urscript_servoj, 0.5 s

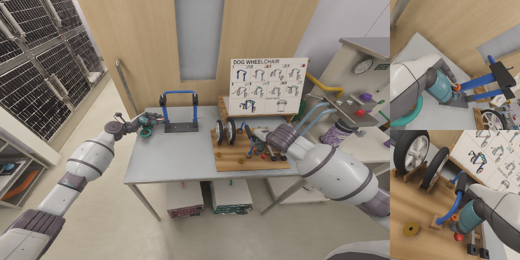R joints 18 56 -24 122 24 -74 47, 561 -351 909, 0 -9 -100, 99 -11 1, 17, tips 21 32 153, 23 83 155, 9 54 93. L joints 34 35 -26 79 109 -42 24, 759 165 956, -2 -99 -11, -97 -1 25, 17, tips 22 -33 153, 23 -85 154, 9 -54 86. Torso joints 556. Head -3 47. Camera 124 -4 1536, 68 -3 -73, -5 -100 0
servoj([0.3170, 0.9829, -0.4239, 2.1353, 0.4248, -1.2959, 0.8237]) # right
rq_move(219) # right
set_thumb([0.021, 0.032, 0.153]) # right
set_index([0.023, 0.083, 0.155]) # right
set_middle([0.009, 0.054, 0.093]) # right
servoj([0.6013, 0.6029, -0.4507, 1.3746, 1.9031, -0.7400, 0.4211]) # left
rq_move(219) # left
set_thumb([0.022, -0.033, 0.153]) # left
set_index([0.023, -0.085, 0.154]) # left
set_middle([0.009, -0.054, 0.086]) # left
set_torso([0.556])
set_head([-0.0511, 0.8197])

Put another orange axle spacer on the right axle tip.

servoj([0.3149, 0.9840, -0.4232, 2.1358, 0.4243, -1.2938, 0.8242]) # right
rq_move(255) # right
set_thumb([0.022, 0.041, 0.152]) # right
set_index([0.024, 0.075, 0.154]) # right
set_middle([0.009, 0.054, 0.092]) # right
servoj([0.6584, 0.6505, -0.4400, 1.3619, 1.8871, -0.8485, 0.3111]) # left
set_thumb([0.022, -0.032, 0.153]) # left
set_index([0.023, -0.084, 0.154]) # left
set_middle([0.009, -0.054, 0.092]) # left
